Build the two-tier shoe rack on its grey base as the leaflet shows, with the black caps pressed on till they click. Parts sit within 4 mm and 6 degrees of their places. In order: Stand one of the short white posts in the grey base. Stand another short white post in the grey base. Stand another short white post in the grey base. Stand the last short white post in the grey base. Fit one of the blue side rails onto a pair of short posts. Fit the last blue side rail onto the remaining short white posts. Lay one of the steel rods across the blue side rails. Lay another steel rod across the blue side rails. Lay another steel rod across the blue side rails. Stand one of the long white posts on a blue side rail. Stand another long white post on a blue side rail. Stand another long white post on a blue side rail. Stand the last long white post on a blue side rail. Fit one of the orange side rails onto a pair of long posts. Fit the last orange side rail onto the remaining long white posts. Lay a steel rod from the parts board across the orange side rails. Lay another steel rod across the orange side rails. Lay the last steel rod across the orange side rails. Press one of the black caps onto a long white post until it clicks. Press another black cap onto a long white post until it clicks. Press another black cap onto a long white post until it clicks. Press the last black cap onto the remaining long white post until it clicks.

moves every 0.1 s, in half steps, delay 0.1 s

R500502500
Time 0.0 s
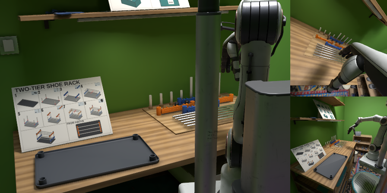C517 R589571566500600500494500600136t521485675i530648677m506649678r482650673l460647646e566512434

hold
Ri501500500m501500500r500485502l500497502
R501502498i503500500m502500500r501441491l502469509
Ri503500500m503500500r502416458l509424494
Rr503430425l510414454
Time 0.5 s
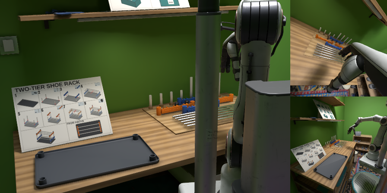C517 R589571566500600500494500600136t521485675i532648677m507649678r483607670l462626654e567511434

Rr502470440l506446436
Rr501494471l501487452
Ri501500500r501500495l499502479
Ri501498501r501500493l501501491
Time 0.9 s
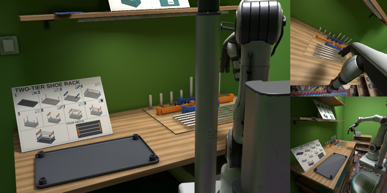C517 R589571566500600500494500600136t521484675i533648677m509649678r485557601l469555591e566512434

R500498500t500506501i500491501m500494500l501500495
R500492500t500511502i500486501m500488500
R501492498t500512501i500488500m500488500
Rt500513500i500490499m500488500
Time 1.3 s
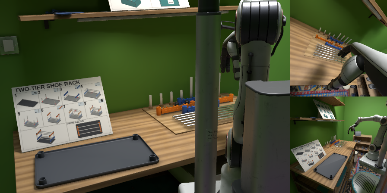C517 R589570566500600500494500600129t521490676i533638679m509643678r486557595l470555585e567511434

Rt500510500i500489500m500488500
R500502500t500511500i500488500m500488500
Rt500512500i500487500m500488500
Rt500510500i500488500m500488500
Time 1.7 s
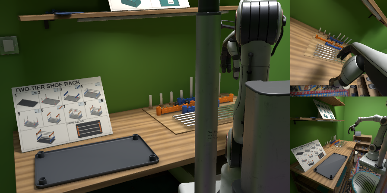C517 R589569566500600500494500600095t522507677i534622678m509625678r486557594l470555584e566511434

Rt500510500i500488500m500488500
R501504498t500509500i500488500m500488500
Rt500510500i500488500m500488500
Rt500510500i500488500m500488500
